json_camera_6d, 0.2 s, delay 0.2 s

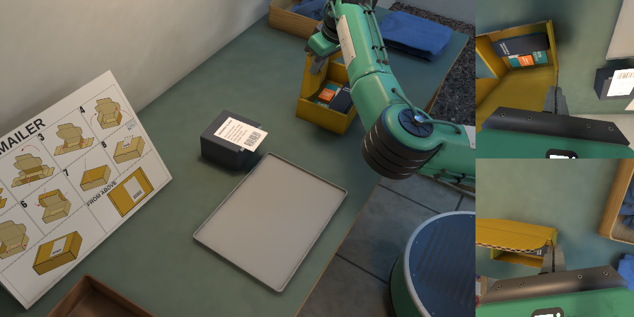R 305 -365 1228, -19 64 75, 18 -72 66, 2. L 197 -228 1102, -20 49 85, -77 46 -45, 2. Base. Camera 838, 1 -67 -74
{"right": {"position": [0.305, -0.365, 1.228], "rotation": [-0.964, -0.265, -0.025, 0.182, -0.725, 0.665], "gripper": 0.002}, "left": {"position": [0.197, -0.228, 1.102], "rotation": [0.608, 0.743, -0.280, -0.768, 0.460, -0.446], "gripper": 0.002}, "base": [0.000, 0.000, 0.000]}

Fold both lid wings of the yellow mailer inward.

{"right": {"position": [0.311, -0.353, 1.221], "rotation": [-0.865, -0.494, 0.086, 0.438, -0.663, 0.608], "gripper": 0.003}, "left": {"position": [0.211, -0.228, 1.106], "rotation": [0.756, 0.649, -0.082, -0.573, 0.597, -0.562], "gripper": 0.003}, "base": [0.000, 0.000, 0.000]}
